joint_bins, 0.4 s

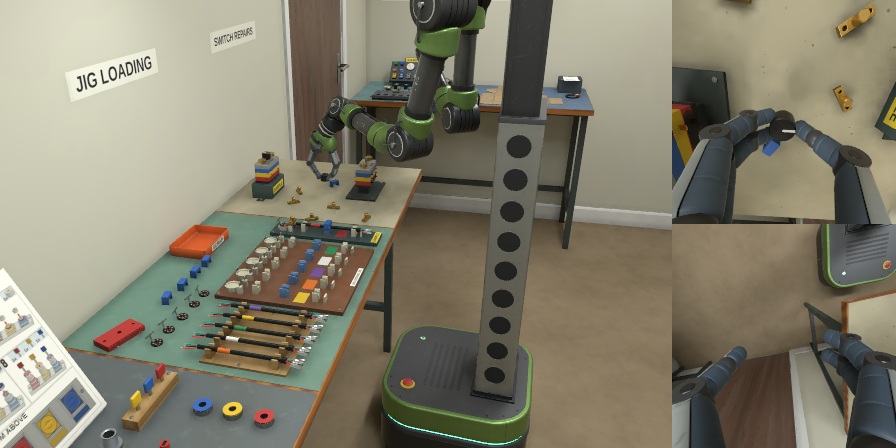R joints 59 -8 130 -22 -88 -150, 230 -548 176, 0 0 -100, 9 100 0, 83, tips 0 -51 145, 12 50 147, -12 50 147. L joints -41 12 88 -28 -71 -134, 496 -75 62, -1 0 -100, 100 4 -1, 18, tips 0 19 145, 12 -17 146, -12 -16 146. Torso joints 704. Base. Camera -149 1706 743, 29 -86 -41, -95 -31 -2

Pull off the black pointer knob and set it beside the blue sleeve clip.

128 128 128 128 128 128 168 128 128 128 128 128 128 128 128 128 129 129 113 125 141 135 7 128 128 128 128 128 128 128 128 128 128 128 128 128
